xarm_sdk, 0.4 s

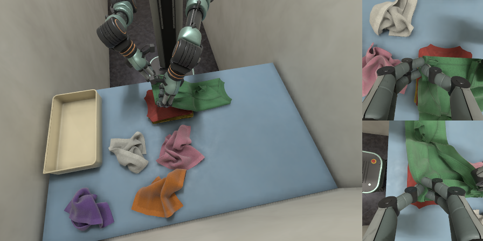R 556 -71 163, 10 46 -88, 97 17 20, 0, tips 0 -6 145, 12 6 147, -12 9 145. L 679 -49 162, 14 -42 -90, -98 -17 -8, 0, tips 0 5 141, 12 -5 144, -12 -8 145. Base. Camera 1029 3 760, -40 3 -92, 8 100 0
right.set_servo_cartesian([556.1, -70.9, 162.9, 167.5, -25.3, 105.5])
right.set_gripper_position(0)
right.move_thumb(0.0, -5.5, 144.6)
right.move_index(11.5, 5.6, 146.9)
right.move_middle(-11.5, 9.3, 145.3)
left.set_servo_cartesian([679.1, -49.5, 162.2, -175.1, -26.0, -82.1])
left.set_gripper_position(0)
left.move_thumb(0.0, 5.4, 141.4)
left.move_index(11.5, -5.1, 143.5)
left.move_middle(-11.5, -7.9, 144.8)
base.move(0.0, 0.0, 0.0)

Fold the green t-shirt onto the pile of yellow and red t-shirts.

right.set_servo_cartesian([556.8, -75.0, 162.1, 167.5, -25.4, 105.4])
right.move_thumb(0.0, 22.3, 126.1)
right.move_index(11.5, -18.5, 132.7)
right.move_middle(-11.5, -11.4, 135.0)
left.set_servo_cartesian([679.4, -53.8, 162.1, -175.1, -25.9, -82.1])
left.move_thumb(0.0, -14.5, 129.4)
left.move_index(11.5, 9.5, 136.2)
left.move_middle(-11.5, 10.6, 135.4)
base.move(0.1, -0.4, 0.0)
